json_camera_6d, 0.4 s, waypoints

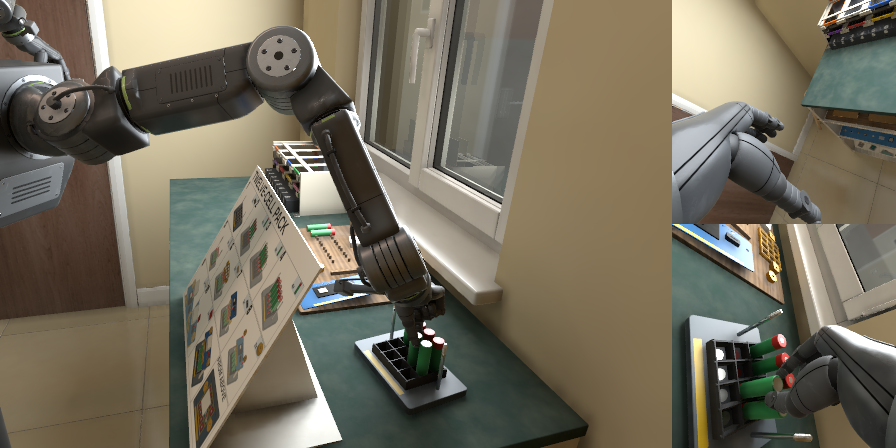R 126 170 719, 19 93 33, 37 -38 85, 8, tips 12 24 105, 13 54 106, 5 37 57, -8 35 50, -18 34 46. L -683 -333 1117, -6 93 37, -28 34 -90, 81, tips 13 10 103, 18 -89 104, 3 -90 105, -11 -90 102, -24 -88 86. Base. Camera 500, 6 -92 -38
{"right": {"position": [0.126, 0.170, 0.719], "rotation": [-0.912, 0.039, 0.408, 0.365, -0.377, 0.851], "gripper": 0.008, "thumb": [0.012, 0.024, 0.105], "index": [0.013, 0.054, 0.106], "middle": [0.005, 0.037, 0.057], "ring": [-0.008, 0.035, 0.050], "little": [-0.018, 0.034, 0.046]}, "left": {"position": [-0.683, -0.333, 1.117], "rotation": [0.959, 0.158, -0.237, -0.279, 0.345, -0.896], "gripper": 0.081, "thumb": [0.013, 0.010, 0.103], "index": [0.018, -0.089, 0.104], "middle": [0.003, -0.090, 0.105], "ring": [-0.011, -0.090, 0.102], "little": [-0.024, -0.088, 0.086]}, "base": [0.000, 0.000, 0.000]}

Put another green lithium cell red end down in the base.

{"right": {"position": [0.126, 0.170, 0.719], "rotation": [-0.912, 0.039, 0.408, 0.365, -0.377, 0.851], "gripper": 0.015, "thumb": [0.012, 0.020, 0.105], "index": [0.013, 0.059, 0.105], "middle": [0.005, 0.037, 0.059], "ring": [-0.008, 0.034, 0.052], "little": [-0.018, 0.033, 0.048]}, "left": {"position": [-0.683, -0.333, 1.117], "rotation": [0.958, 0.159, -0.237, -0.279, 0.344, -0.897], "gripper": 0.081, "thumb": [0.013, 0.010, 0.103], "index": [0.018, -0.089, 0.104], "middle": [0.003, -0.090, 0.105], "ring": [-0.011, -0.090, 0.102], "little": [-0.024, -0.088, 0.086]}, "base": [0.000, 0.000, 0.000]}
